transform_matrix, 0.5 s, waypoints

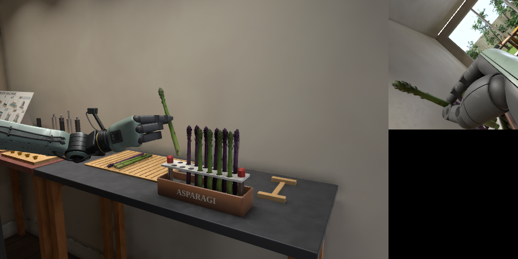R 161 -456 232, 43 -89 11, -88 -39 27, 0, tips 19 43 149, 22 68 151, 8 53 78, -13 51 69. Base. Camera -639 -500 354, 98 -5 -18, -5 -100 0
matrix: 0.197 -0.879 0.435 0.161 0.212 -0.395 -0.894 -0.456 0.957 0.268 0.109 0.232; gripper: 0.000; thumb: 0.019 0.043 0.149; index: 0.022 0.068 0.151; middle: 0.008 0.053 0.078; ring: -0.013 0.051 0.069
base: 0.000 0.000 0.000

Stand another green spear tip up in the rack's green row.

matrix: -0.115 -0.979 0.167 0.127 -0.006 -0.168 -0.986 -0.512 0.993 -0.114 0.014 0.218; thumb: 0.019 0.050 0.147; index: 0.023 0.061 0.148
